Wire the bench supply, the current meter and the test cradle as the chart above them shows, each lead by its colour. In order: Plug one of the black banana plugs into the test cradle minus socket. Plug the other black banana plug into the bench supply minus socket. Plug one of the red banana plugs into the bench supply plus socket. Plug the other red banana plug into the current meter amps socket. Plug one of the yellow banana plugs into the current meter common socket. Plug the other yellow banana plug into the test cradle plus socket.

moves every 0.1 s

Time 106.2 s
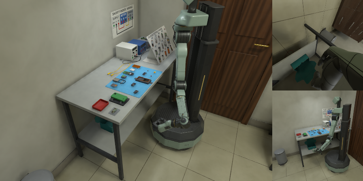C536 R534779521446519582428540443013t522534628i523579630m508552590r487548579e587722572

R500512500e500514500
R500516500e500518500
R500519500e500519499
R500523500e500519498
R500524500e500519498
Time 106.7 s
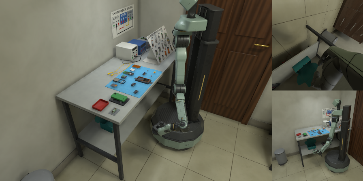C536 R534789521446519582428540443013t522534628i523579630m508552590r487548579e587731571

R500523500e500519498
R500521501e500519499
R500518501e500519500
R500517500e500519501
R500519500e500519500
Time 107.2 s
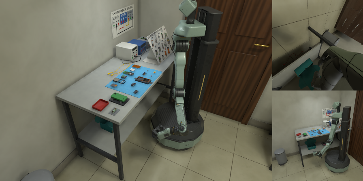C536 R534801521446519582428540443013t522534628i523579630m508552590r487548579e587741571

R500519500e500519500
R500518500e500519500
R500518500e500519500
R500518500e500519500
R500520500e500519500
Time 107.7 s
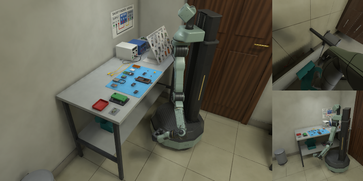C536 R534811521446519582428540443013t522534628i523579630m508552590r487548579e587752571

R500520501e500520500
R500518500e500520500
R500519500e500520500
R500520500e500520499
R499520500e500520500
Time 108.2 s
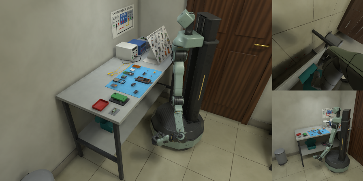C536 R534821521446519582428540443013t522534628i523579630m508552590r487548579e587763571

R499519500e500520500
R500518500e500520500
R501520500e500520500
R500521500e500520500
R500520500e500520500
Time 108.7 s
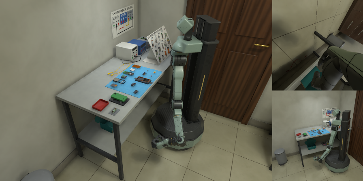C536 R533832521446519582428540443013t522534628i523579630m508552590r487548579e587774571

R500518500e500520500
R500516500e500520501
R500512501e500520503
R500507501e500513502
R500503500e500504500
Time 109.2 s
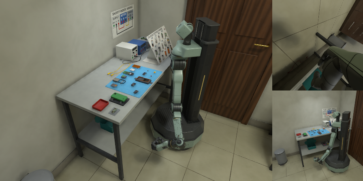C536 R533840521446519582428540443013t522534628i523579630m508552590r487548579e587784572

Re500499498
hold
hold
Rt501499502i501498501m500498500r500498500
Rt505497509i503494502m499498504r500499505
Rt505495509i503497503m499502508r499501507
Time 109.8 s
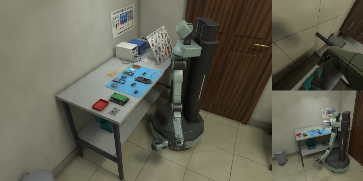C536 R533840521446519582428540443012t524532631i524577632m508551591r487547581e587784572

Rt503490508i502502503m499503508r498501507
Rt503485507i501500503m500503508r498502508
Rt503485506i501500502m500504508r499502508
Rt503486505i501499502m500504508r500503508
Rt503486504i500502503m499505508r500503508
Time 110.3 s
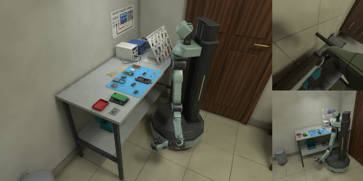C536 R533840521446519582428540443034t530513644i527576636m507556604r485550594e587784572

Rt503486503m499505508r500504508
Rt503485502i500502503m500506507r500504507
Rt503485500i500503503m501506507r500505507
Rt502484499m501507507r500505507
Rt502484497i499503502m500507507r500506507
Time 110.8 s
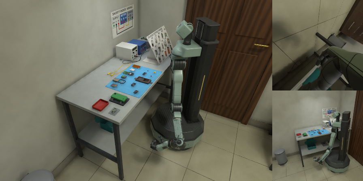C536 R533840521446519582428540443061t534492647i528580641m507564615r485556605e587784572

Rt502485496i499503502m500508507r500506507
R500504500t504488496i500503502m499508506r500507507e500504500
R500510500t505492496i500503502m499509506r500507506e500510500
R500515500t509495497i500503502m499509506r500508506e500516500
R500520500t511497497i500503502m500509505r500508506e500518498
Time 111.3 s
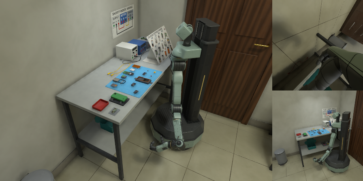C536 R533844521446519582428540443090t541473641i527585644m506578627r485567617e587788572

R500524500i500503502m500510505r500508506e500518497
R500522500t512499497i500503502m500510504r500509505e500519498
R500520500t512500497i500503502m500510504r500509505e500520500
R500519500t512500497i500504502m500511504r500510504e500520500
R500519501t513500496i500504502m500509503r500509504e500520500
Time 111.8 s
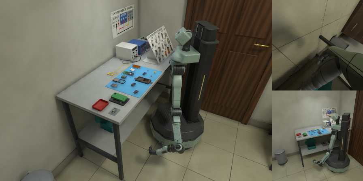C536 R533856521446519582428540443102t560472637i527591648m506594634r485582626e587798571

R500520500t512500495i500504501m500507503r500507504e500519500
R500519500t514499494i500504501m500505503r500505503e500520500
R500519500t511499494i500504501r500504503e500520500
R500519501t508499496i500503501m500503503r500503503e500520500
R500519500t510499494i500503501m500503503r500503503e500519500
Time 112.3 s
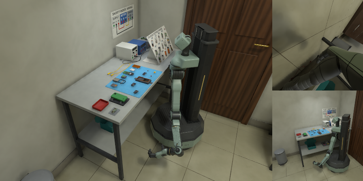C536 R533867521446519582428540443107t579474630i527598650m506603639r485591631e587809571

R500518500t509500495i500503501m500503503r500503503e500519500
R500518500t511501494i500503501m500504502r500503503e500519500
R500517500t511502494i500504501m500504502r500503503e500519501
R500513500t512502492i500504500m500504502r500503503e500520502
R500507500t512500490i500504500m500503502r500504502e500515502
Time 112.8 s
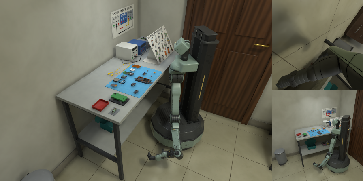C536 R533877521446519582428540443109t597478622i527603651m506609643r485596636e587820572

Rt511500490i500504500m500503502r500504502
Rt509501493m500504502r500504502
Rt508502494i500502501m500504502r500503502
Rt508502492i500502500m500504502r500503502
Rt510501488i500503500m500504502r500504502
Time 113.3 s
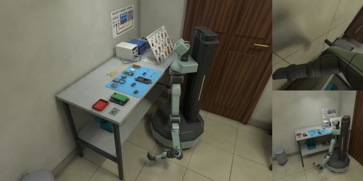C536 R533877521446519582428540443110t612483610i527608652m506615647r485602640e587822572

R499501500499501500500t508500490i500504500m500504502r500504502
R498502500497502501500t505501495m500504501r500504502
R497505501492504502500t504502496i500503500m500504501r500504502
R495507501488507504500t506503494i500504500m500505501r500504501
R493510501484511505500t507504492i500504500r500504501
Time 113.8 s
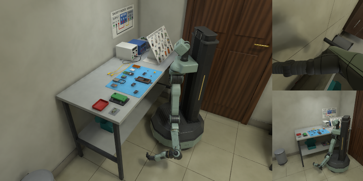C536 R532879521449525583424534444114t622484599i527613652m506621649r485608643e586821572

R490512500479513506500t506503492i500505499m500503501r500504501
R488513501476515508500t507503490i500507499r500504501
R488514501475516509500t505503492i500507498m500501500r500504501
R487513500475516509500t505503493i500505499r500504501
R486512500475517510500t505503492i500503499r500504501
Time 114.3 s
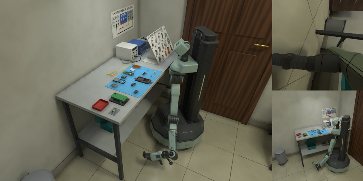C536 R527888521468557576407497464114t633491585i527622650m505625650r484616644e583821570

R485511500475517510500r500504501
R485511500476517510500t506504489r500504501
R485510501476518511500t506505487r500505500
R484508500476518512500t506505487r500505500
R484507501477518512500t505504487r500505500
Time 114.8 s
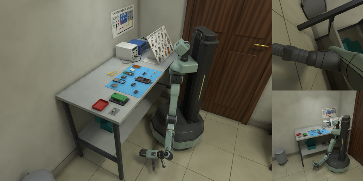C536 R518895521476582552405469506107t642499569i527625649m505625650r484623645e579820569

R484507502478518512500t504504489
R481506505479517512500t504505487
R479505508481516511500t503505486
R476505511485515508500t503505486
R472505515489512506500t502504490
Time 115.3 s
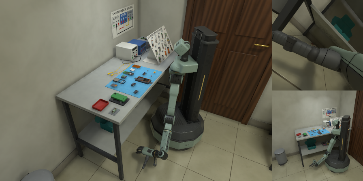C536 R507899523472592528422461548098t648508548i527625649m505625650r484626645e574819569

R468505520493510504500
R466505524497508501500
R465505527498506499500
R466505530499506499500
R467505531499505500500
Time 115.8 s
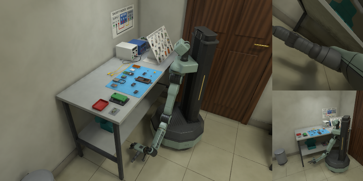C536 R488902537474594524431465563095t650511543i527625649m505625650r484626645e565819572

R468505530500505500500
R470505529500504500500
R471503527500503501500
R474503527
R475503524501501501500
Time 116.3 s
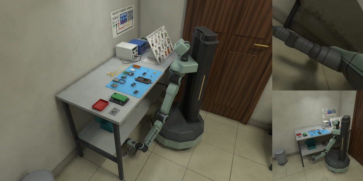C536 R473904551476594525436465568095t650511543i527625649m505625650r484626645e556818577

R476503523
R476502523
R477503523501500502500
R478503523
R481502522
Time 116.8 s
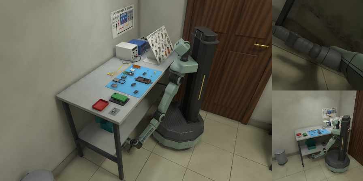C536 R458906566475593527437463568095t650511543i527625649m505625650r484626645e549816579

R486502519501499500500
R490501513
R493501508
R496500505
hold
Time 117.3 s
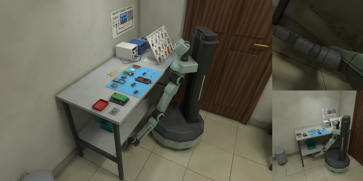C536 R453907573475593527436463567095t650511543i527625649m505625650r484626645e546816582

R500500500
hold
hold
R500502500e500502499
R500507500e500507500
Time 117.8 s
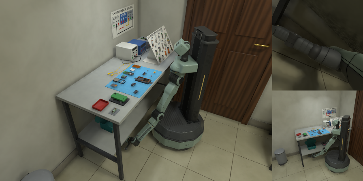C536 R453907573475593528436463567095t650511543i527625649m505625650r484626645e546816582

R500512500e500512500
R500511500e500513500
R500505500e501507500
Re500502500
R500500500
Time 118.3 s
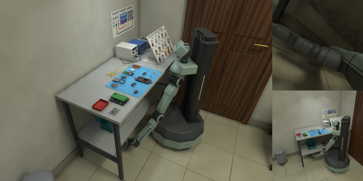C536 R453911573475593527436463567095t650511543i527625649m505625650r484626645e546820582

hold
hold
R498500502500499501500
R495501505500498501500
R492503509500497501500
R490505513501495501500
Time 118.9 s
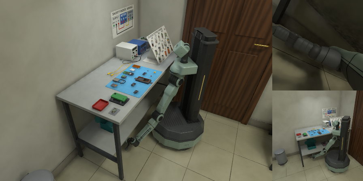C536 R450912575473592527435462565095t650511543i527625649m505625650r484626645e546821583

R488506515501493501500
R487505515501493502500
R487504515501494502500
R488504514501494502500
R488504513501494502500
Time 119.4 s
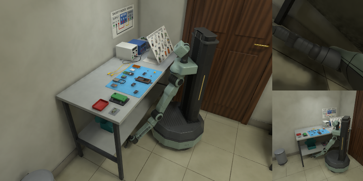C536 R443915583467591525428459556095t650511543i527625649m505625650r484626645e545822589

R489504513501494502500
R489503512501494502500
R489503512501494502500
R490503511501495502500
R493504510500495501500
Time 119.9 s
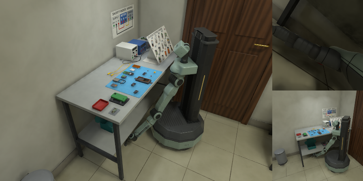C536 R437917590462590523424455547095t650511543i527625649m505625650r484626645e542821593

R495505507500496500500
R498506504500496500500
R499505502499497499500
R502506502499498499500
R501504500499499499500
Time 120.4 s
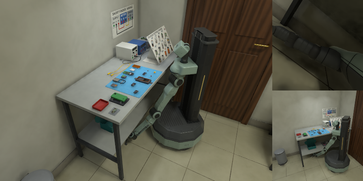C536 R436920592462590520420457542095t650511543i527625649m505625650r484626645e541821595

R501503500
R501501498
R503500497499501499500
R505500495499503498500m499500501
R506499493499505498500
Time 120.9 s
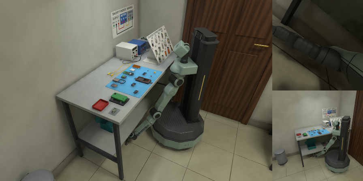C536 R437920591464591519420459544096t650511543i527626649m505627650r484626645e542822594

R506498490499506497500
R508498489498506497500m500497501
R510498487498506496500m500495501
R512498487498506496500m501495500
R513498484497506496500
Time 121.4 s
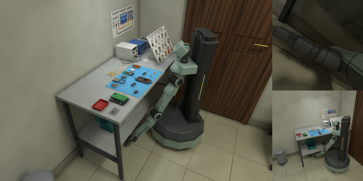C536 R442919584471594520424465554096t650511543i527626649m505626650r484626645e543822590

R515498483496506495500m502495499
R517498481496507495500
R520499479497507496500
R521499478497507496500m499496501
R521499478497507496500m498497502
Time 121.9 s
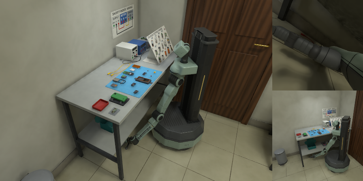C536 R451918574479596518429472565095t650511543i527626649m507625649r484626645e547822586

R521499478497507496500m497497503
R522499478497507496500m497496503
R522499477497506497500m498493503
R522500477497504498500m500490502
R523501478498503498500m502490501
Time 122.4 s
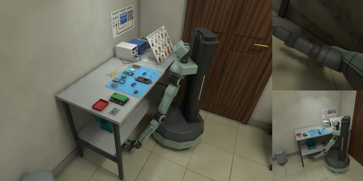C536 R465916561486598515436479574097t650511543i527626649m503629651r484626645e551822581

R524501478m504492500
R524502477498501498500m504494500
R524502477m503496499
R523501478m501496499
R523501478m498495499
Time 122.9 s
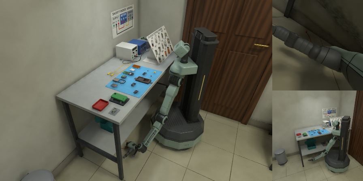C536 R478916548487598515437481576096t650511543i527626649m508626649r484626645e556822576

R522501479m495494500
R521501480m493494501
R521501480499499499500m493495502
R521501480m496496503
R521502481499499499500m501495504
